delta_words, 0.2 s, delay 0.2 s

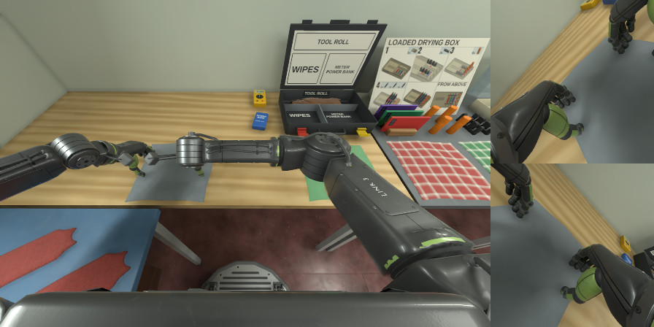R -154 488 367, 0 100 2, -18 -2 98, 47, tips 15 16 124, 21 78 125, 4 78 125, -13 78 122, -28 81 110. L -344 488 367, 2 100 2, -23 2 -97, 48, tips 15 -15 125, 21 -79 126, 4 -78 125, -13 -79 122, -28 -81 109. Base. Head 0 52. Camera 505, 0 79 61, 100 0 0

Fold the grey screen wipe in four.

R down 4 open 1t501499500i500500500m500500500r500499500l500499500 L down 3 tipaway 0t500500500i500500500m500500500r500500500l500500500 B500500500
